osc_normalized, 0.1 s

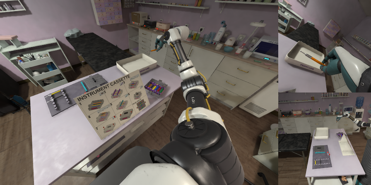R 544 -650 335, 38 -9 -92, 90 -21 39, 0, tips 17 36 124, 17 56 126, 7 45 63, -10 43 56, -22 42 51. Base. Head -40 45. Camera 66 -61 624, 52 -45 -73, -64 -77 1

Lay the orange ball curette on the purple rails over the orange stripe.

[0.044, 0.085, -0.150, -0.003, -0.057, 0.128, 1.00, 0.000, 0.000, 0.000, 0.000, 0.000, 0.000, 0.000, 0.000, 0.000, 0.000, 0.000, 0.000, 0.000, 0.000, 0.000, 0.000, 0.000, 0.000, 0.000, 0.000]
